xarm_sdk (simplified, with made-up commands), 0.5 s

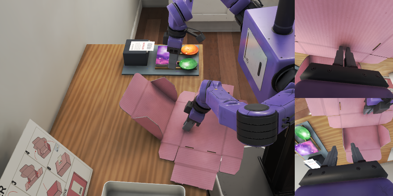R 415 -67 214, 12 -1 -99, 30 95 2, 44. L 388 91 19, 35 -15 -93, 39 92 0, 10. Base. Camera 555 937 980, -2 -73 -68, -99 9 -7
right.set_servo_cartesian([414.6, -67.5, 214.3, 178.8, 6.8, 162.5])
right.set_gripper_position(394)
left.set_servo_cartesian([387.7, 91.2, 19.2, -179.9, 22.3, 157.2])
left.set_gripper_position(93)
base.move(0.0, 0.0, 0.0)

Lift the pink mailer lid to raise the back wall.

right.set_servo_cartesian([406.5, -65.4, 171.7, 178.4, 7.1, 161.2])
left.set_servo_cartesian([387.1, 92.4, 15.3, -179.9, 21.8, 157.4])
left.set_gripper_position(92)
